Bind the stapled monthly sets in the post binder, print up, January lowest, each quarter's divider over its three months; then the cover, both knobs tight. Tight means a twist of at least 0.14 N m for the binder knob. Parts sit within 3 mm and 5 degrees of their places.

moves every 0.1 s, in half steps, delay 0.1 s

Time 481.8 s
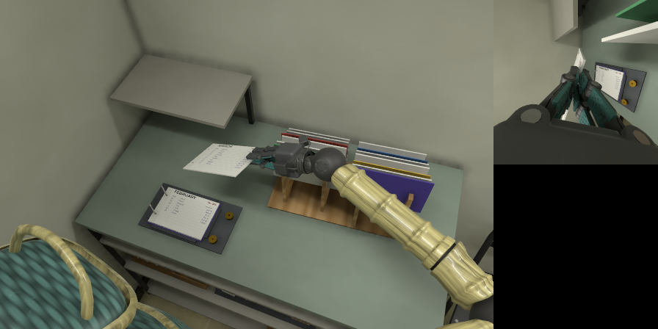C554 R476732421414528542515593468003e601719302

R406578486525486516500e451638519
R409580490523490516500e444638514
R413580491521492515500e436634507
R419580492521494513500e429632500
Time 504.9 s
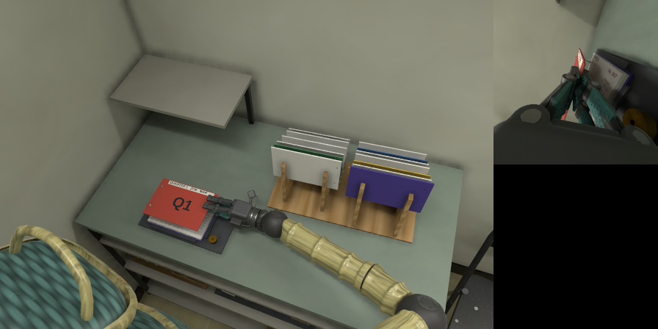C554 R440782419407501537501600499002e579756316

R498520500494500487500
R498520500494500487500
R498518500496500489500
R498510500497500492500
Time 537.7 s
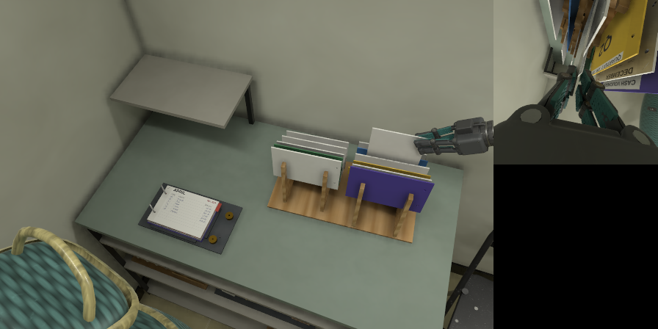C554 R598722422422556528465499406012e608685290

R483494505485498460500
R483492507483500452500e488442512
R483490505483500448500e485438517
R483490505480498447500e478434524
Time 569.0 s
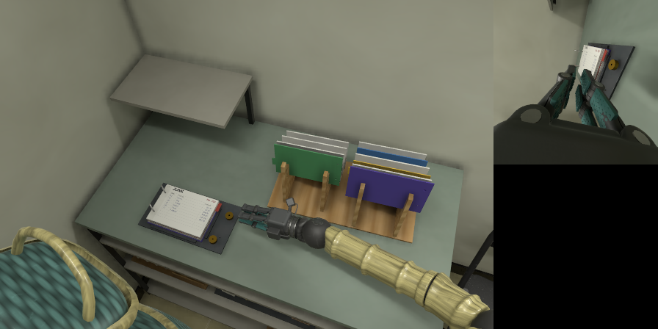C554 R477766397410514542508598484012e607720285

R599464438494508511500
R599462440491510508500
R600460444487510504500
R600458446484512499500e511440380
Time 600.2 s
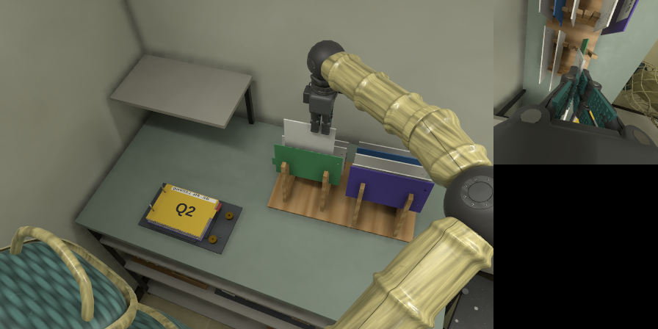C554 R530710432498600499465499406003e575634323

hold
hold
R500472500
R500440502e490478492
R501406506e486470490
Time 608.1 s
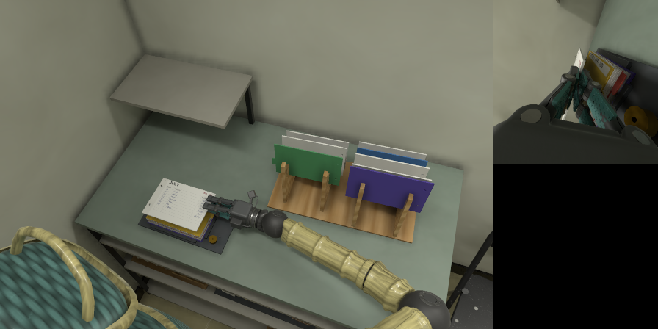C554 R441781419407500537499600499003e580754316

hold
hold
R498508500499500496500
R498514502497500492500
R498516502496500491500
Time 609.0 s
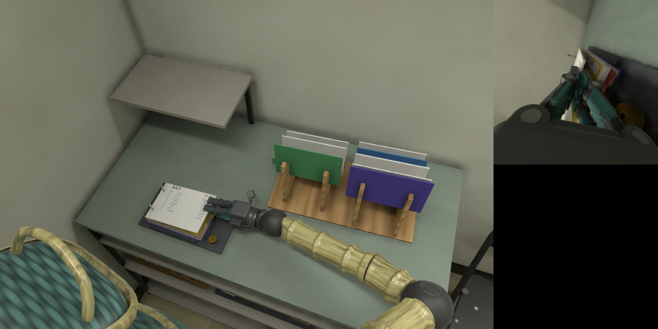C554 R441785419408509537508600496003e581748321

R498500500500500500510
R500500500500500500506
hold
hold
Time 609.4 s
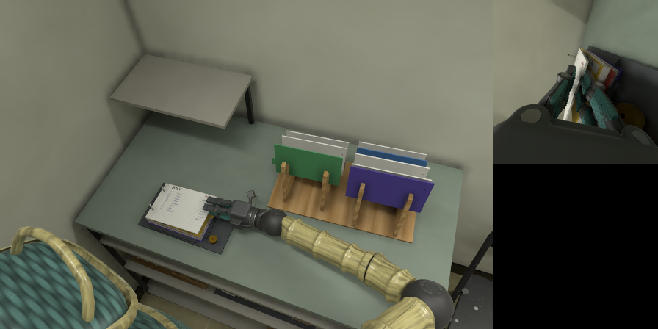C554 R441785419408509537508600496012e581747321

hold
R513498494496500491500
R528494489492500479500
R538486485489500473500
R542478482490500475500e530370521
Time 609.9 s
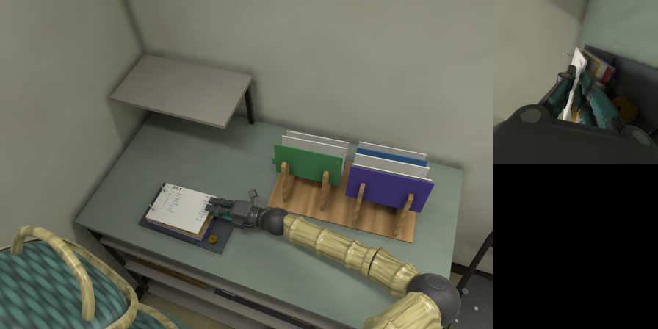C554 R445784417409519537518598492012e586731324

R555454476
R567430466500502502500
R579426455502504514500
R589434450503504518500
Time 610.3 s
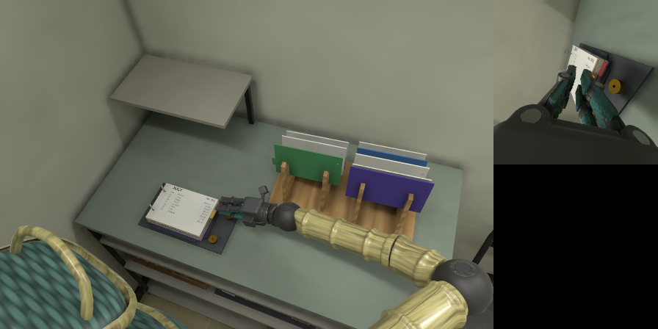C554 R457773411411525538523597489012e597718312

R595442449503504518500
R598448448503506518500
R600452448503508518500
R600452448501508516500
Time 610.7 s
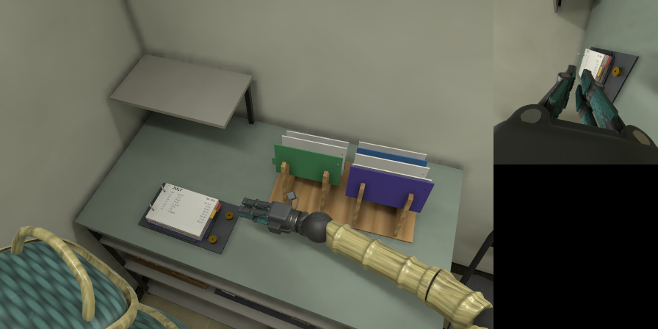C554 R479761399410513543510599490012e607718284

R601450450500508512500
R600450454497508509500
R600444456492510503500
R601442460489512498500e511444392
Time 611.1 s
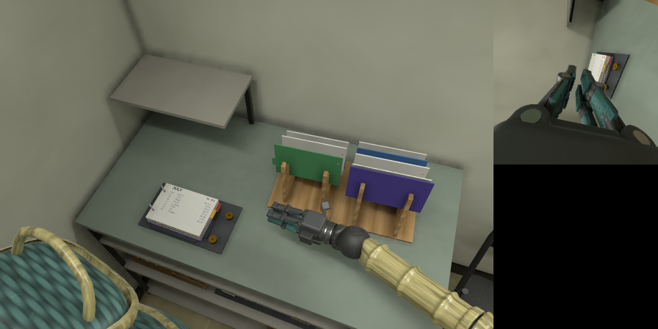C554 R504748387414508550502599487012e613710259

R592440468489512494500e506450397
R585442475486512492500e501452413
R576446482484512489500e499452425
R567450490483514487500e498454441
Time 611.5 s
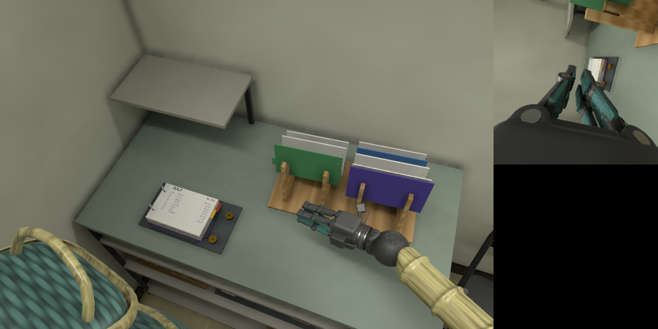C554 R521737381419517556505597478012e613699239

R560452495483514487500e496462452
R557454500483512485500e494466465
R554456507481512483500
R553458513478516481500
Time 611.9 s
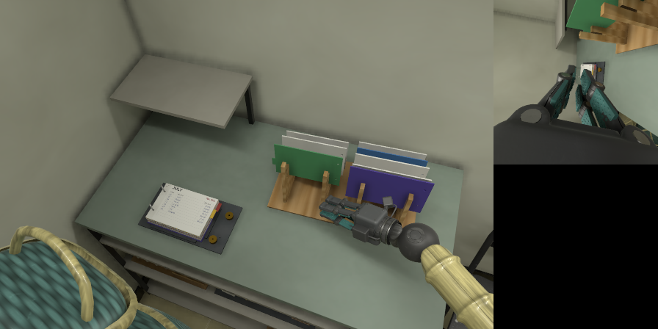C554 R534727380427533560513593465012e612691231

R552458517478518480500
R554454531475522476500
R557454547470526471500
R554462564468530469500
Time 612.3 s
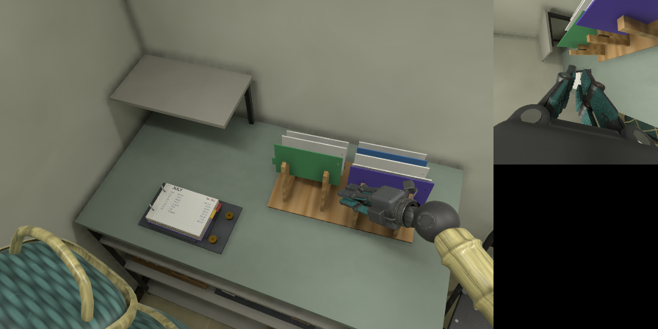C554 R548716386447559561522579443012e612681235

R548472575468532469500
R539482582470534469500
R531490586470534469500
R526500587470534471500
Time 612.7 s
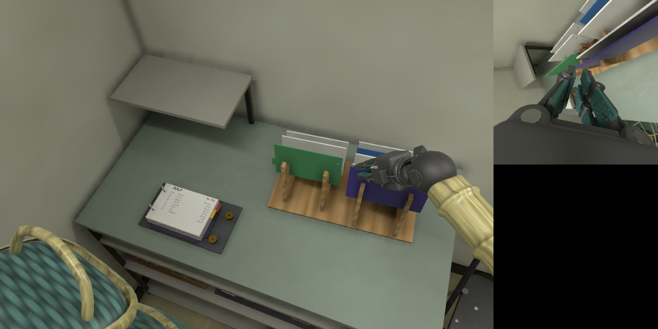C554 R559712403477581554521558422012e609661258

R522510588470534471500e455414636
R519520586472534470500
R517528586473532472500
R513534585471532473500e425444651
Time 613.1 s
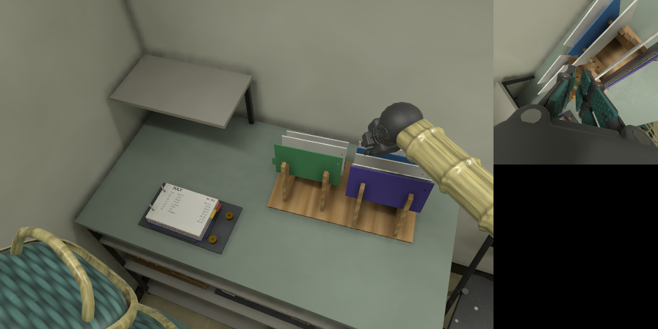C554 R564715420504592540511539409012e598644288

R510542581471534473500e418462655
R510550579471534473500e409480654
R510556578471534473500e404500655
R507564576471534475500e399522654
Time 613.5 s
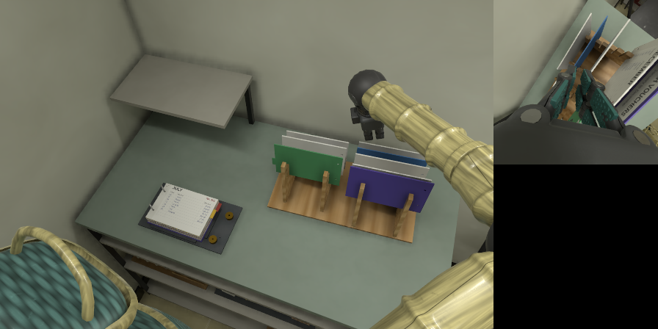C554 R568725440532594511489515402012e580640321

R505574574471532475500e393544651
R503578564475528476500e402564633
R499574551480522481500
R500566533486516488500
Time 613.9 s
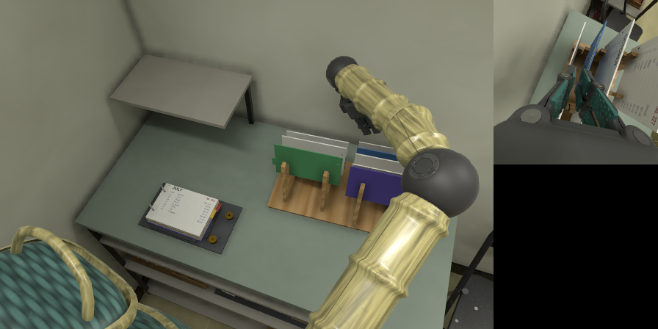C554 R570739454547587485469501405012e560651349

R497554517493508493500
R495538505
R494518501
hold
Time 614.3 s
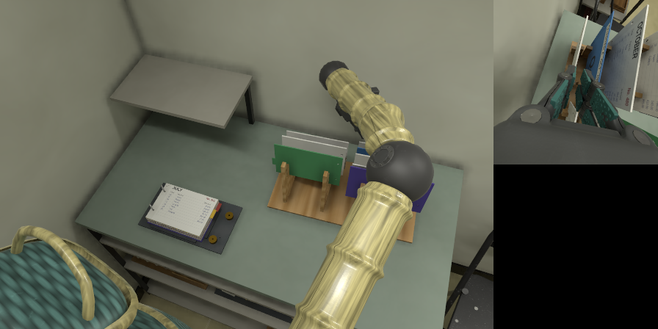C554 R571747456549585480465499406012e555657355

R496502501498500500500
hold
hold
R500500498
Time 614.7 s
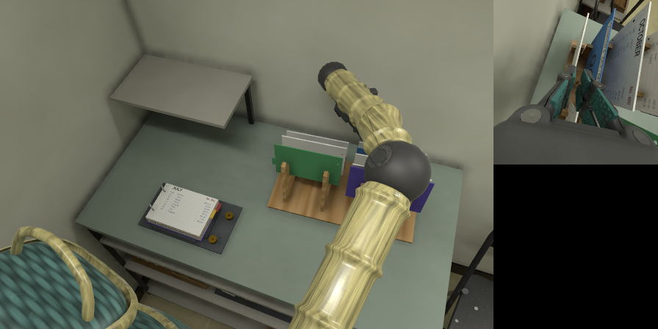C554 R570747456548585480465498406012e555657355

hold
hold
R500510502502500500500
R500526502504498499500e506512501
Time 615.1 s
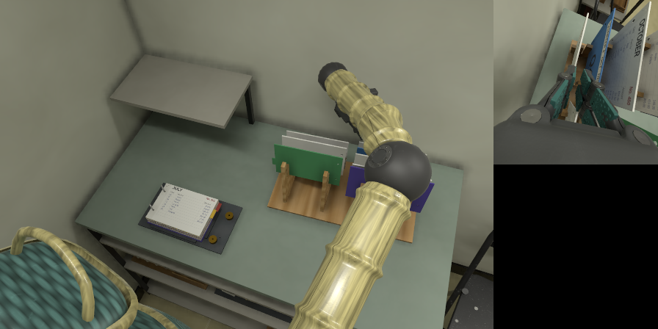C554 R570748456548585480465498406012e555658355

R498536502e507520503
R498540502e501522506
R498540502e499522506
R498540500e501524506
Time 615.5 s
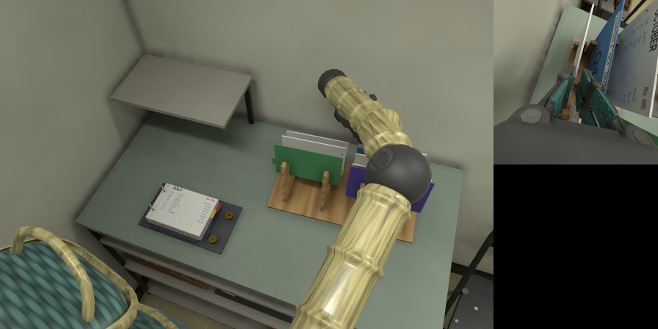C554 R570756457549585482466499406012e555663357

R500536500
R500534500
R498524500
R498510500
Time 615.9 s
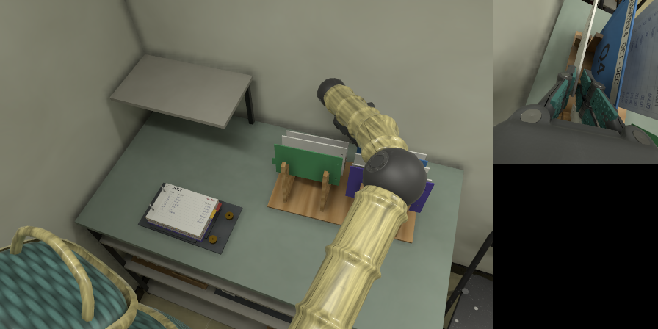C554 R570764457549585481466499406012e555667358

hold
R500498498
R500498498500500500488
hold
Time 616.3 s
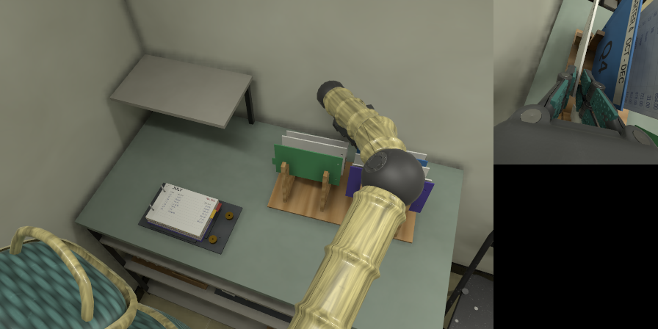C554 R570764457549585482466499406012e555667358

hold
hold
hold
hold
R504472499503500504500
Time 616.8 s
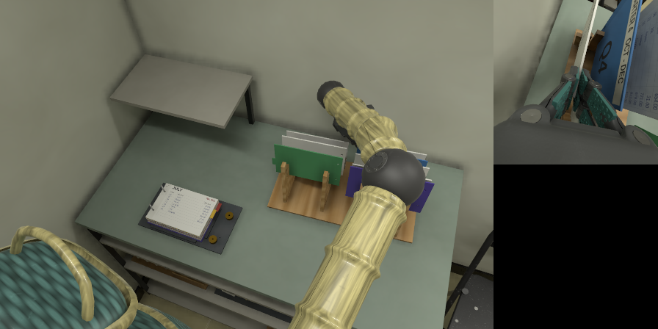C554 R570764457549585482466499406003e555667358

R509442496504500509500e526470473
R515410493505500515500e537460459
R519398491507500519500e540452452
R515390491509500527500e543450446
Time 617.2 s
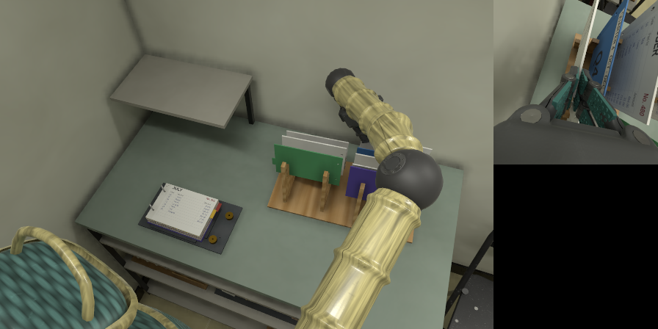C554 R573747456539591486466500406003e562658350

R507394493510500535500e549464443
R505408491514500542500e557484441
R508426490514500546500e561504441
R522448486517500550500
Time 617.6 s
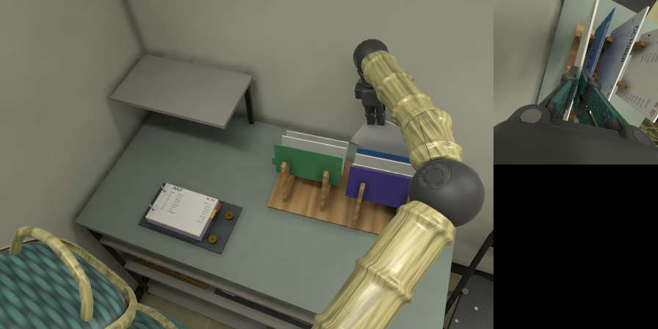C554 R575725453505600498467499406003e574654337

R536462484517500550500
R545472478517500550500
R547480478517500550500
R549496477517500550500e553566454
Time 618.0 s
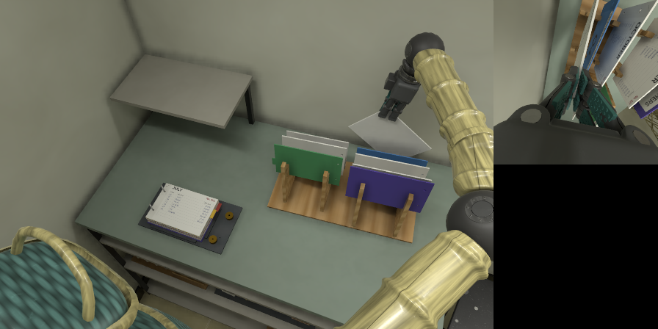C554 R585719449468594511467500406003e587661324

R551512477517498550500e546576463
R553522476515498550500e535576469
R551526477515500548500e528578477
R545534480514500542500
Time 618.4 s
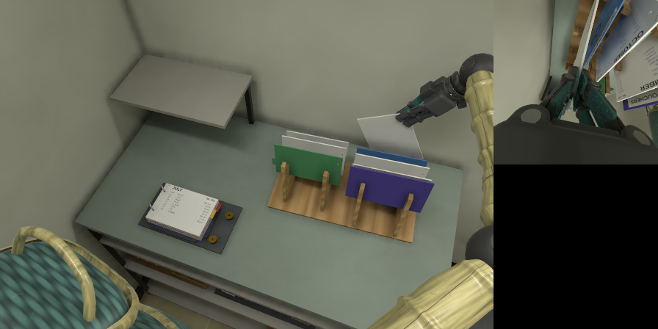C554 R596723444436574521468500405003e595677317

R542542482513500536500
R536544487512500532500
R531540490509500529500
R519534493505500519500
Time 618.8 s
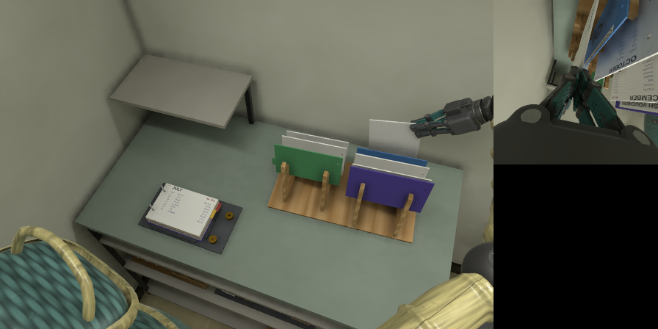C554 R604731441422557526468500405003e596692318

R507528495504500511500
R502516498
R500504498
hold
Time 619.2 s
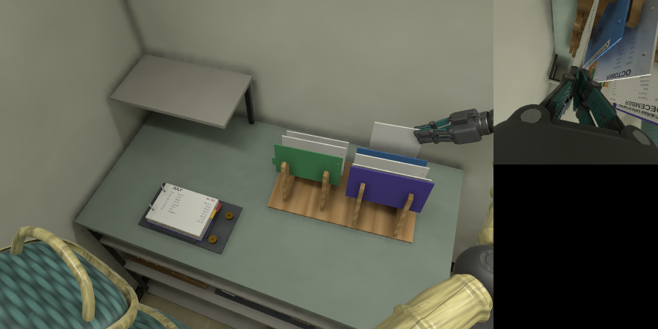C554 R605735441419552527468500405003e596696319

hold
R500500500500500500500
hold
hold
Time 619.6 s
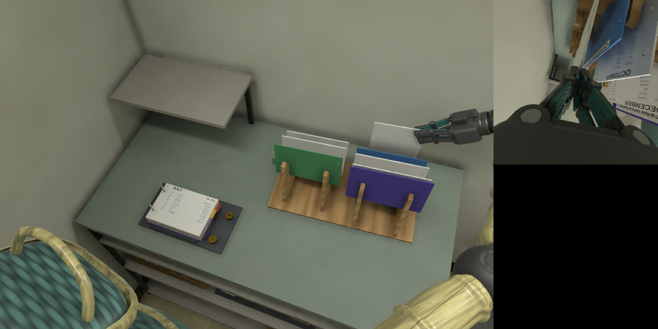C554 R606735441419551527468500405003e596696319

hold
R498500500500500500510
R498500500500500500506
hold
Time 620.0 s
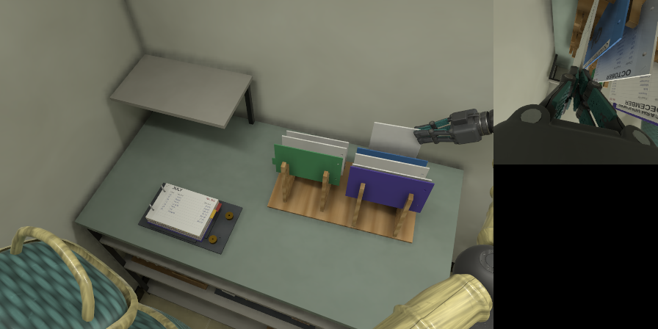C554 R605735441419551527468500405016e596696319

hold
R498496500500500498500
R494498501496500489500
R490498502492500477500
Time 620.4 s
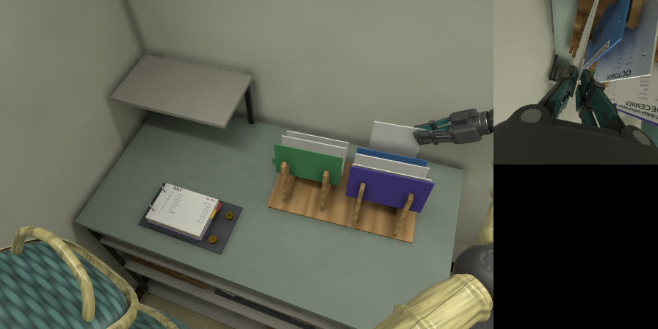C554 R605735441421555527468500405012e596694318

R486494502488500466500
R485492505486500456500
R483490507485500450500
R483490505482500446500e490430502
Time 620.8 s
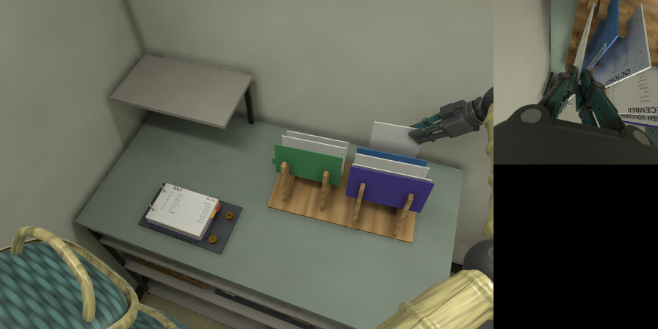C554 R602735442441578520468500405012e596681317

R483490505482500446500e483430509
R485490505483502448500e479434518
R483488507483502450500
R483490505483500452500
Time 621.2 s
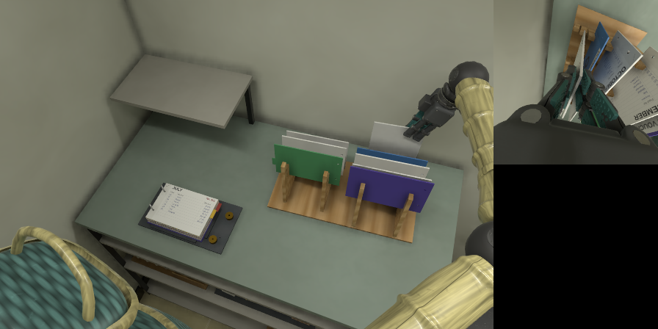C554 R599733443476597508467500406012e591667320

R487492504485500460500
R491494504489500472500
R494496503495500485500
R498498500499500494500
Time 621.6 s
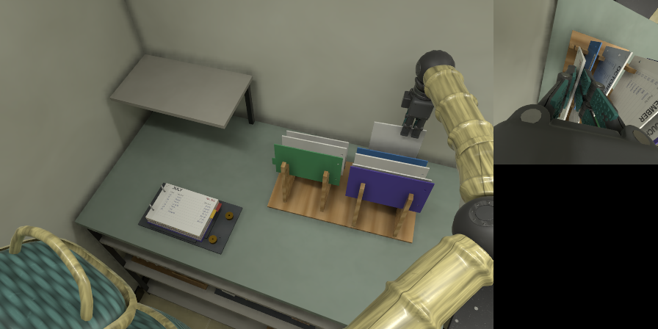C554 R597732444498600500467500406012e586658325

hold
hold
hold
hold
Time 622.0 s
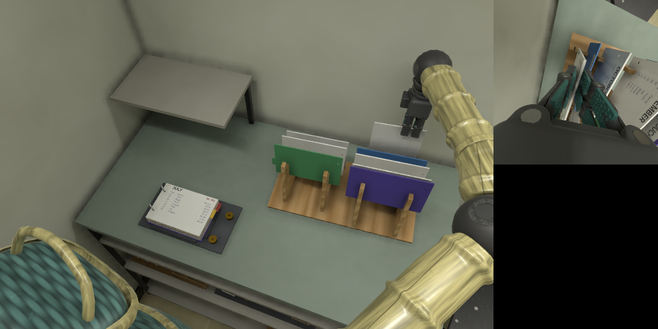C554 R597732444499600500467500406012e586658325

R500498500500500500488
hold
R498500500
hold
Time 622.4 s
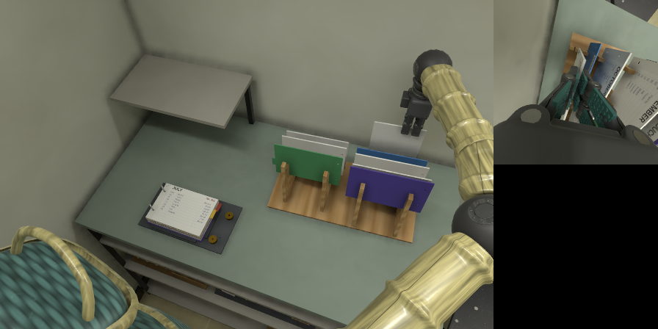C554 R597732444499600500467500406003e586658325

hold
hold
R498472500e500494498
R500440500e495480497
R501406504e487468498
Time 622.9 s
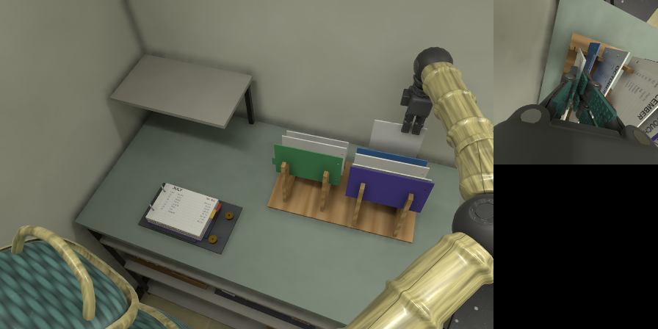C554 R597724444499600500467500406003e585656324

R497388507e481462505
R489382504504496501500e487458494
R471396497509490506500
R441432486521482515500
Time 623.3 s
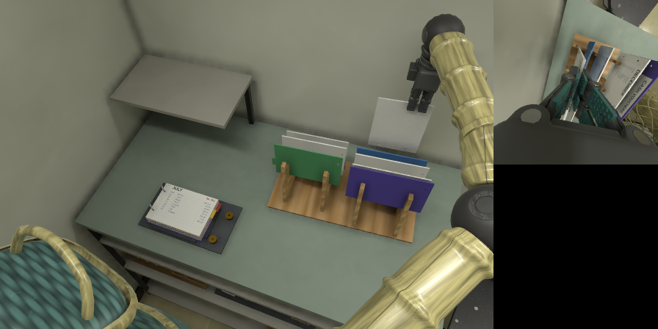C554 R594702444497600503470502405003e583647322

R411470479532474519500e552498418
R396492476536468522500e563524408
R392500476539466526500
R388506477537468526500
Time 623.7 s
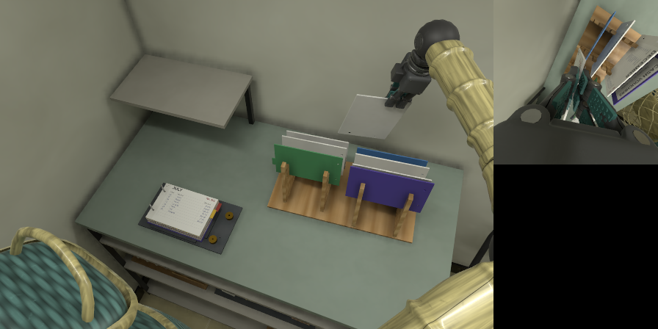C554 R571699439477593529492528404003e594650304

R386506475537468526500
R384506474537466526500e541560446
R383510472537466524500e537570457
R383516472537466524500e533574466
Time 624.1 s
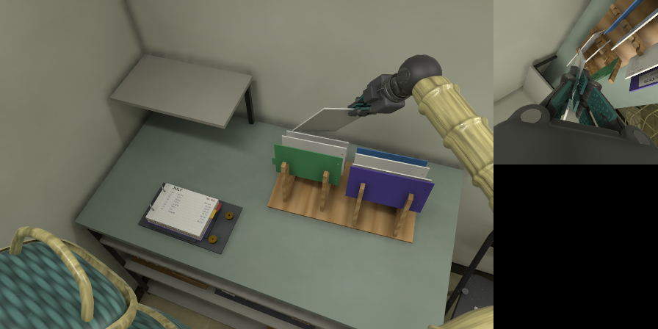C554 R549700434456579543506550414003e603661292

R379520471537466526500
R379528469537466524500
R380536466534468522500e518584489
R386546463532468521500e514592498
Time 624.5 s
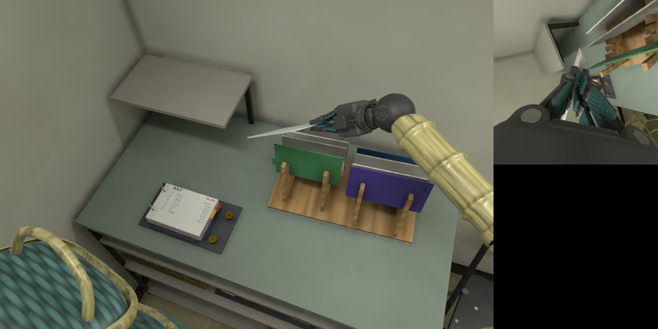C554 R523705428433557548515573433003e607676288

R390556463532470519500e507598507
R392562464530472519500
R392566466529474517500
R395570470527478516500
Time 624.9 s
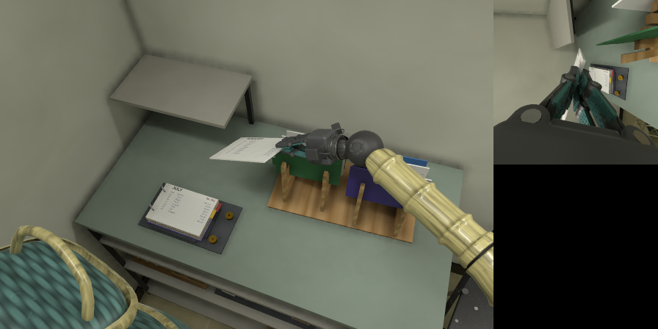C554 R499718420418537543516588455003e608696291

R398574473525480514500e483614527
R399576479525484514500e475620531
R400578485523488514500e467620532
R401578491522490512500e459620534
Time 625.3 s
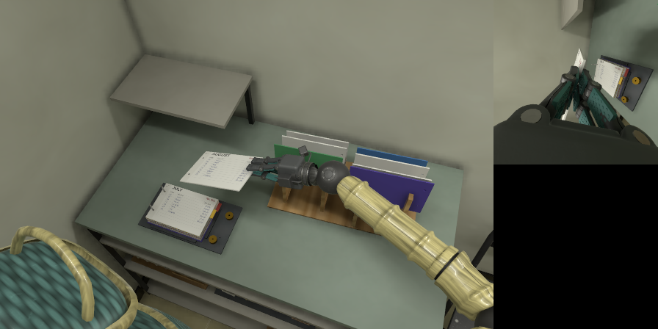C554 R475737416409519537511597477003e603720298

R402578495520492511500e451620533
R405580501518496511500e444620530
R411578504518498511500e439620523
R420576506516500509500e436614515
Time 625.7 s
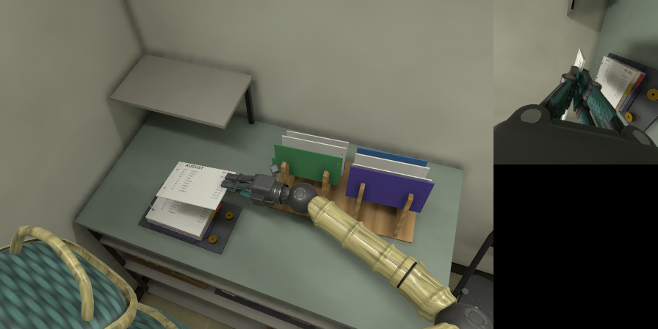C554 R455754416407507536504600491003e591746305

R430574508512500508500e437602509
R442568506509500506500e441592502
R454564506507502505500e446580495
R467558506505502503500
